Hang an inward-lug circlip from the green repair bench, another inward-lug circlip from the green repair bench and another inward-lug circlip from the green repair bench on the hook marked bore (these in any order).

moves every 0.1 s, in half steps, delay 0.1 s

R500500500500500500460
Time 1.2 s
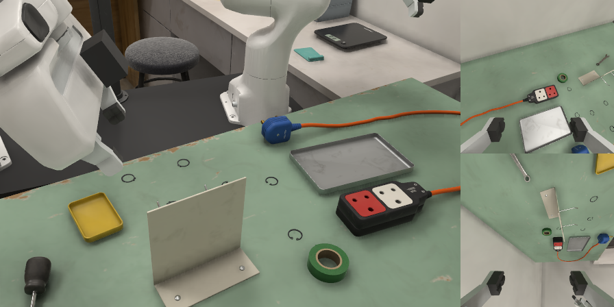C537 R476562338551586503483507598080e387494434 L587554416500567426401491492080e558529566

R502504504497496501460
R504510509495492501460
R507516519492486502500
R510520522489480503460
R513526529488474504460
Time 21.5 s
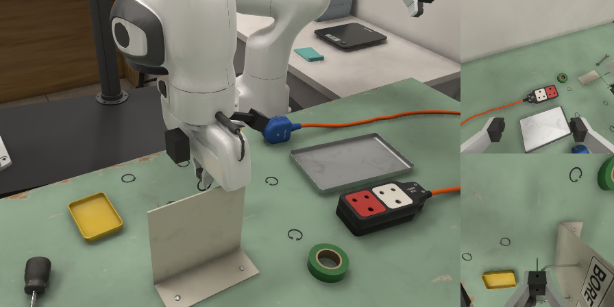C537 R496607377503600496552495414000e406503439 L587554416501567426401491491080e558529566

R514502485
R513502487
R510502487
R511500490
R510502492500500500510
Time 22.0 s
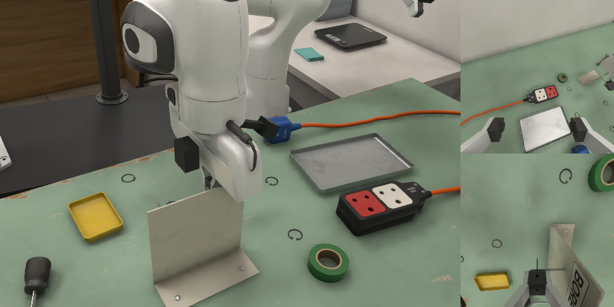C537 R499607373503600496552495414000e411506439 L587554416501567426401491491080e558529566

R506502494500500500509
hold
hold
hold
hold
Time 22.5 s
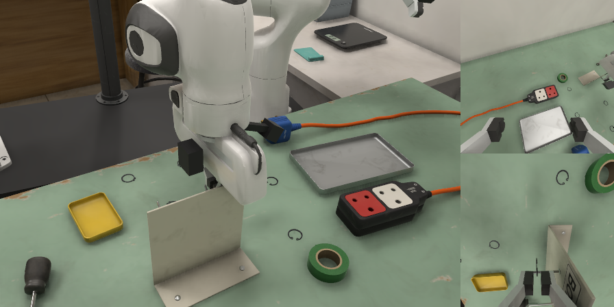C537 R500608372503600496552495414009e412507439 L587554416501567426401491492080e558529566

hold
hold
hold
hold
hold
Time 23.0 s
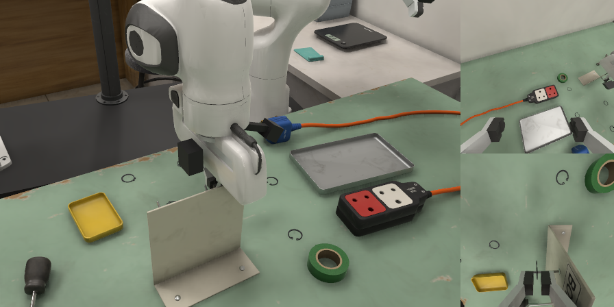C537 R500608372503600496552495414009e412507439 L587554416500567426401491492080e558529566

hold
hold
hold
hold
hold
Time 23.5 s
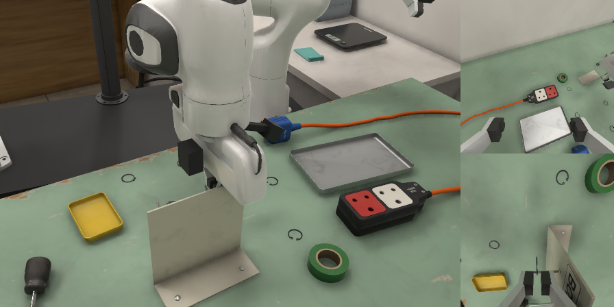C537 R500608372503600496552495414009e412507439 L587554416501567426401491492080e558529566

hold
hold
hold
hold
hold
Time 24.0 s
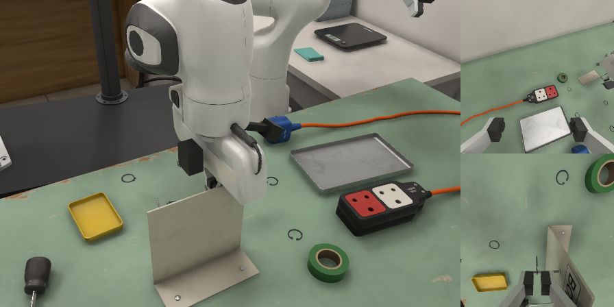C537 R500608372503600496552495414009e412507439 L587554416501567426401491492080e558529566

hold
hold
hold
hold
hold
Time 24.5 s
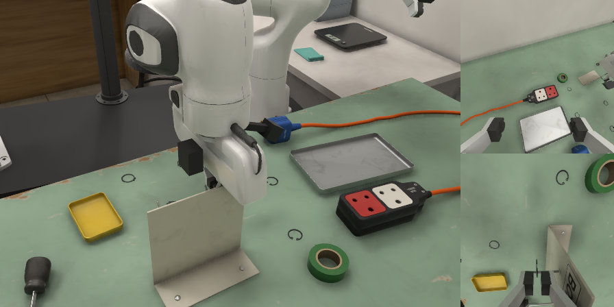C537 R500608372503600496552495414009e412507439 L587554416501567426401491492080e558529566

hold
hold
hold
hold
hold
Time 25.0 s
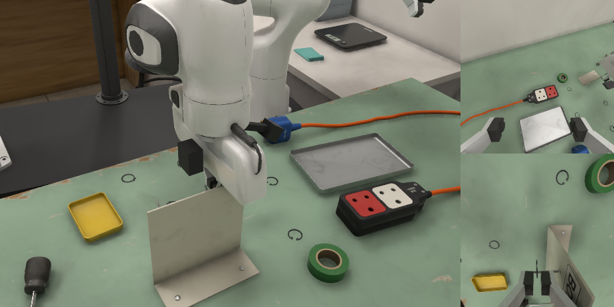C537 R500608372503600496552495414009e412507439 L587554416501567426401491492080e558529566

hold
hold
hold
hold
hold
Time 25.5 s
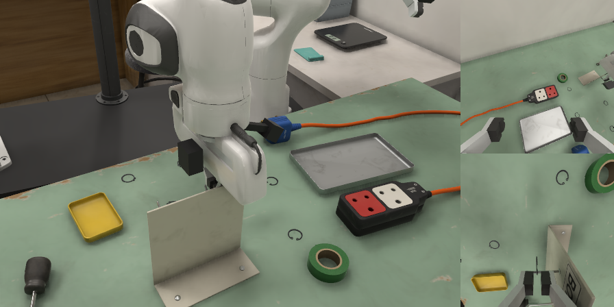C537 R500608372503600496552495414009e412507439 L587554416501567426401491492080e558529566

hold
hold
hold
hold
hold
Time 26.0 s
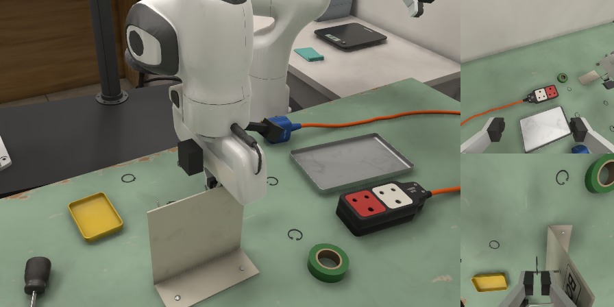C537 R500608372503600496552495414009e412507439 L587554416501567426401491492080e558529566

hold
hold
hold
hold
hold
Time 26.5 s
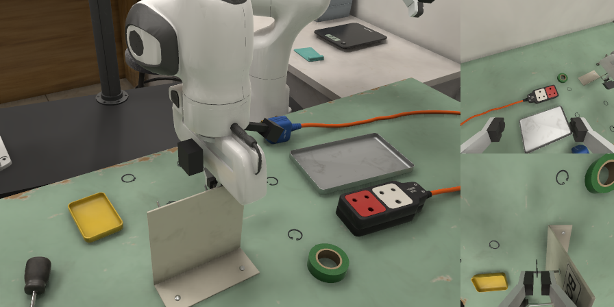C537 R500608372503600496552495414009e412507439 L587554416501567426401491492080e558529566

hold
hold
hold
hold
hold
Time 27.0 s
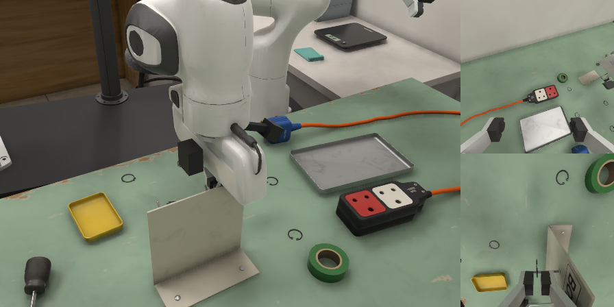C537 R500608372503600496552495414009e412507439 L587554416501567426401491492080e558529566

hold
hold
hold
hold
hold
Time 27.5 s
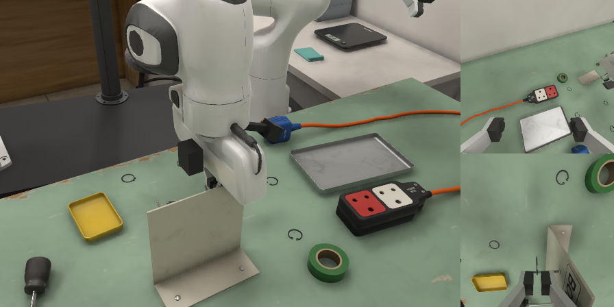C537 R500608372503600496552495414009e412507439 L587554416501567426401491492080e558529566

hold
hold
hold
hold
hold
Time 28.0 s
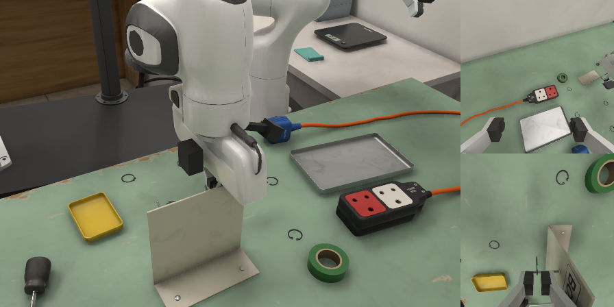C537 R500608372503600496552495414009e412507439 L587554416501567426401491492080e558529566

hold
hold
hold
hold
hold
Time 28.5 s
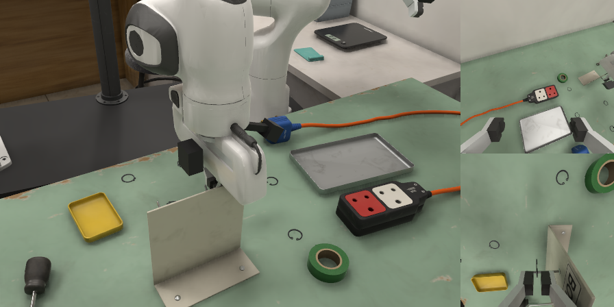C537 R500608372503600496552495414009e412507439 L587554416501567426401491492080e558529566

hold
hold
hold
hold
hold
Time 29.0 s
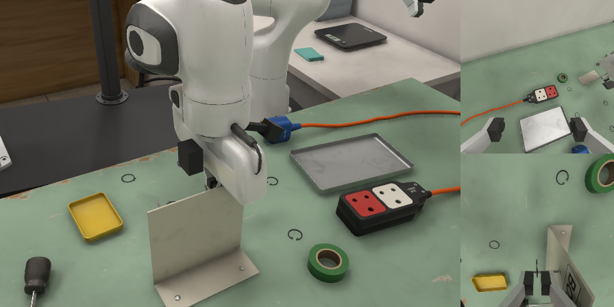C537 R500608372503600496552495414009e412507439 L587554416501567426401491492080e558529566

hold
hold
hold
hold
hold
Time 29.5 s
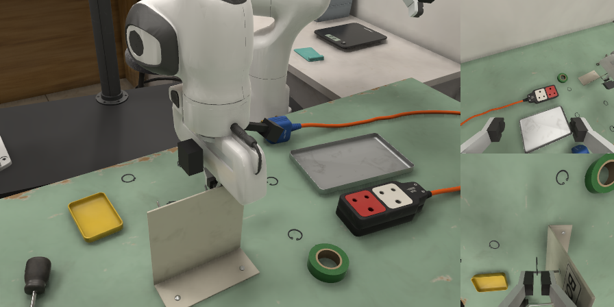C537 R500608372503600496552495414009e412507439 L587554416501567426401491492080e558529566

hold
hold
hold
hold
hold
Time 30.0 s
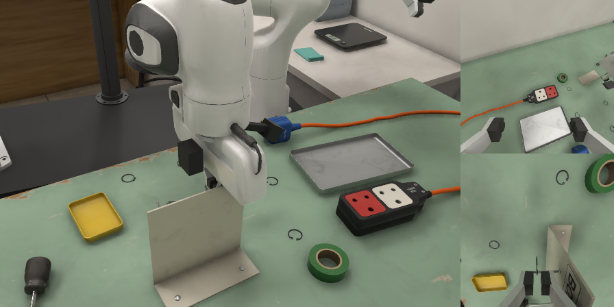C537 R500608372503600496552495414009e412507439 L587554416501567426401491492080e558529566

hold
hold
hold
hold
hold
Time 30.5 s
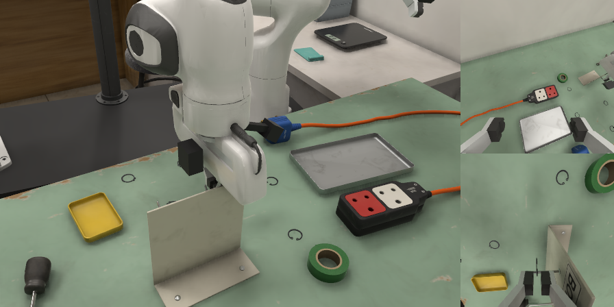C537 R500608372503600496552495414009e412507439 L587554416501567426401491492080e558529566

hold
hold
hold
R490496517501504498500
R477492538501510494500
R466488556502512489500
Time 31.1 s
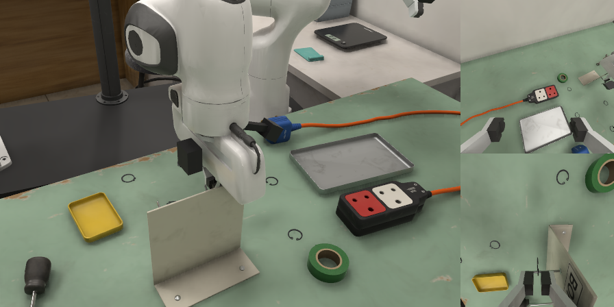C537 R500608373503600496550495414009e411506439 L587554416500567426401491492080e558529566

R462490566506516487500e426456488
R477498577507520485500e433464483
R501508580508524484500
R540524569508522484500
R572536546506522483500
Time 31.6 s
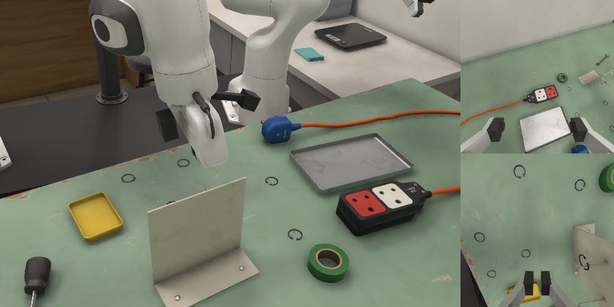C537 R494606392516599498534493406009e395497438 L587554416500567426401491492080e558529566

R589544535505520484500
R590544533508520484500
R591544532508520484500
R588544532506520483500e564556518
R574546528505518484500e555552510
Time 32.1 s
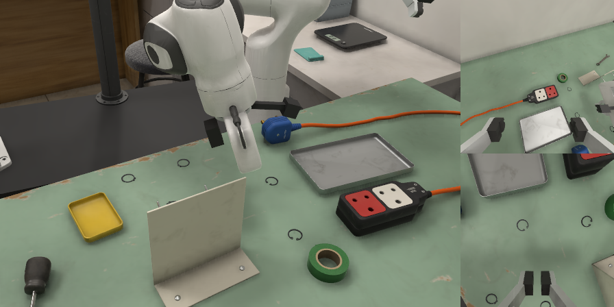C537 R516617403531595499512495401009e413509449 L587554416501567426401492491080e558529566

R559546519504516486500e547550515
R536544510503512488500e535544519
R515538507502508489500e524534519
R505522499e512520514
R503508499e505510510
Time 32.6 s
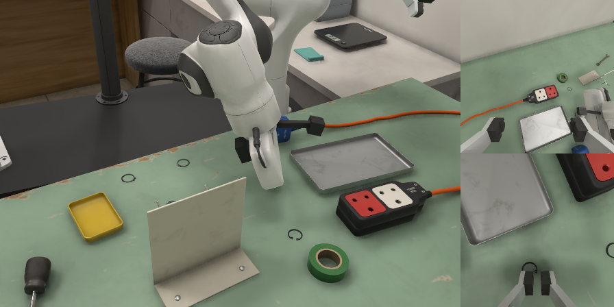C537 R529629408541591498498498400009e424522454 L587554416501567426401492491080e558529566

Re501504505
hold
hold
R500510500
R500520500
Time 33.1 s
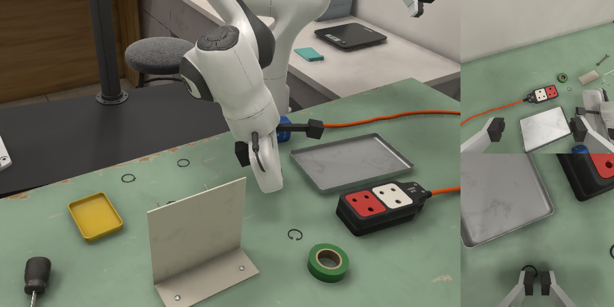C537 R530630408542591497498498400009e425523455 L587554416500567426401491492080e558529566

R500522500
R502514501e506512509
R500506500e503512514
R499506502e502510513
R500506500e503506507
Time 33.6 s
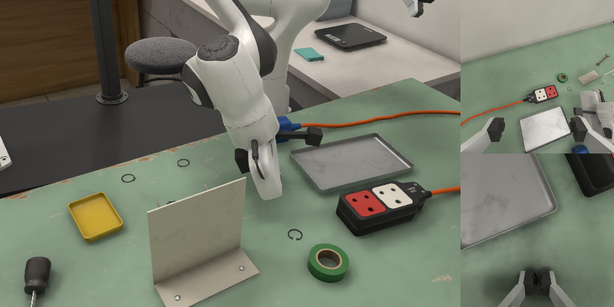C537 R530634408542591498498498400009e427526456 L587554416501567426401491492080e558529566

R500504500e501504503
R496504502
R490504505
R482504510
R475504515
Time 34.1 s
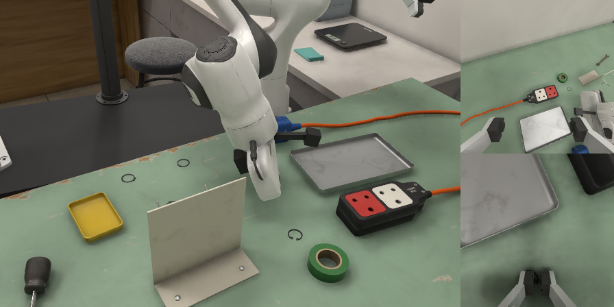C537 R529634408542591497498498400009e427526457 L587554416500567426401491492080e558529566

R468504518
R463504519
R456504522501500503500
R452504525
R449504525e474484524
